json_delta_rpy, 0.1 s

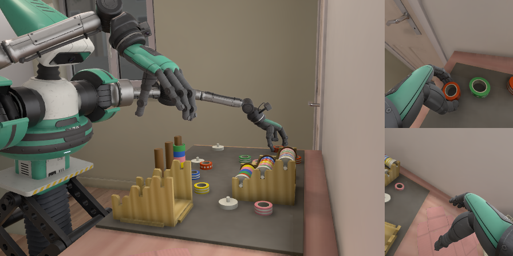R 553 -183 1159, 0 0 -100, 100 0 0, 96, tips 15 -12 123, 21 106 124, 4 106 125, -13 107 122, -28 104 102. L 632 643 877, 25 -18 -95, -60 -80 0, 47, tips 15 -15 124, 24 -76 125, 7 -78 126, -10 -40 66, -21 -39 59. Base. Camera 878 -764 1260, -41 89 -20, 91 41 -4

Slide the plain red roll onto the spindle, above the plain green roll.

{"left": {"position": {"x": -1.0, "y": 0.1, "z": 2.1}, "grip": 0.41, "thumb": {"thumb_x": 0.0, "thumb_y": -1.0, "thumb_z": 0.0}, "index": {"index_x": 0.0, "index_y": 1.7, "index_z": 0.0}, "middle": {"middle_x": 0.1, "middle_y": 1.3, "middle_z": 0.0}}}
